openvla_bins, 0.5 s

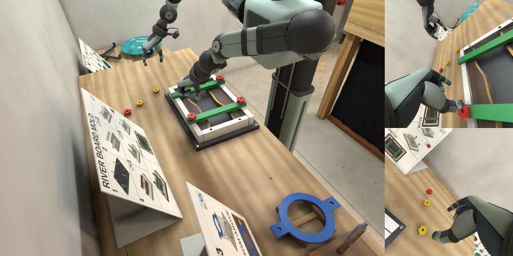R -169 -286 1048, 6 73 68, -93 29 -22, 38, tips 13 5 104, 13 74 105, 5 37 62, -8 33 55. L -7 -112 891, 7 71 70, 83 35 -44, 28, tips 13 -11 105, 12 -67 106, 5 -36 62, -8 -34 55. Base. Camera 681, -7 -72 -69

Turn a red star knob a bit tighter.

128 128 128 128 128 128 119 128 128 128 128 128 128 128 128 128 128 128 128 128 134 120 122 79 82 87 128 128 128 128 128 128 128 128 128 128 128 128 128 128 128
